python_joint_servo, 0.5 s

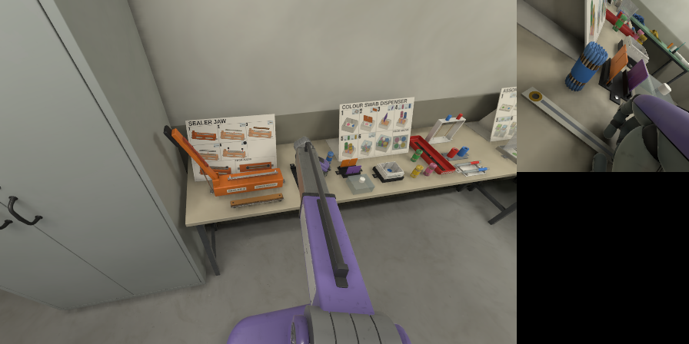R joints 14 76 291 -38 -79 99, 763 -293 -4, 0 0 -100, -25 -97 0, 7, tips 17 29 104, 18 66 104, 6 36 87, -8 32 78, -18 32 70. Torso joints 688. Base. Head -10 47. Camera 35 156 867, 67 -12 -73, -17 -98 0
arm.servo_j([0.244, 1.321, 0.291, -0.664, -1.377, 1.732])
arm.gripper.move(0.007)
arm.move_thumb(0.017, 0.029, 0.104)
arm.move_index(0.018, 0.066, 0.104)
arm.move_middle(0.006, 0.036, 0.087)
arm.move_ring(-0.008, 0.032, 0.078)
arm.move_little(-0.018, 0.032, 0.070)
torso.move(0.688)
base.move(0.000, 0.000, 0.000)
head.move(-0.175, 0.822)

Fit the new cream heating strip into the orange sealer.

arm.servo_j([0.244, 1.319, 0.292, -0.661, -1.377, 1.731])
arm.gripper.move(0.001)
arm.move_thumb(0.017, 0.035, 0.104)
arm.move_index(0.018, 0.059, 0.104)
arm.move_ring(-0.008, 0.032, 0.077)
arm.move_little(-0.018, 0.032, 0.071)
